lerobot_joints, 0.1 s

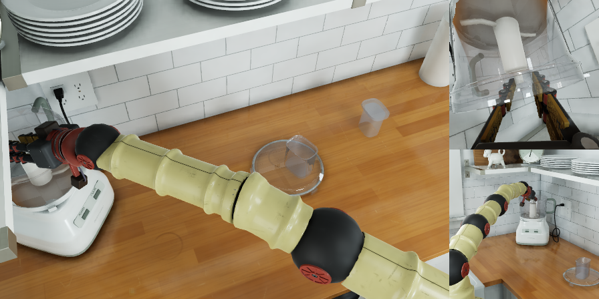R joints 2 68 1 25 3 21 10, 1136 -30 302, 90 -1 -43, 11 97 21, 34. Torso joints 266. Camera 478 308 992, 28 -57 -78, -91 -42 -2
{"j1.pos": 1.9, "j2.pos": 67.6, "j3.pos": 1.1, "j4.pos": 25.1, "j5.pos": 2.9, "j6.pos": 21.0, "j7.pos": 10.0, "grip.pos": 26, "t1.pos": 265.5}

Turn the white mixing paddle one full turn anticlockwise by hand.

{"j1.pos": 2.0, "j2.pos": 64.0, "j3.pos": 3.7, "j4.pos": 28.4, "j5.pos": 3.7, "j6.pos": 18.6, "j7.pos": 9.2, "grip.pos": 26, "t1.pos": 265.6}
